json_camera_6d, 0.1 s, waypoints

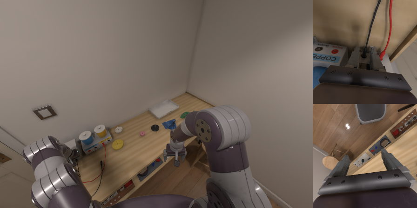R 104 326 627, 0 80 60, -100 4 -5, 94. L -607 420 785, -17 64 75, -79 37 -49, 33. Base. Camera 859, 0 -80 -60
{"right": {"position": [0.104, 0.326, 0.627], "rotation": [0.068, 0.600, -0.797, -0.998, 0.041, -0.054], "gripper": 0.094}, "left": {"position": [-0.607, 0.420, 0.785], "rotation": [0.591, 0.674, -0.442, -0.788, 0.368, -0.493], "gripper": 0.033}, "base": [0.000, 0.000, 0.000]}

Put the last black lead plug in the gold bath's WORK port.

{"right": {"position": [0.104, 0.326, 0.627], "rotation": [0.068, 0.601, -0.797, -0.998, 0.040, -0.055], "gripper": 0.094}, "left": {"position": [-0.597, 0.411, 0.772], "rotation": [0.585, 0.675, -0.450, -0.794, 0.365, -0.486], "gripper": 0.033}, "base": [0.001, 0.000, 0.000]}
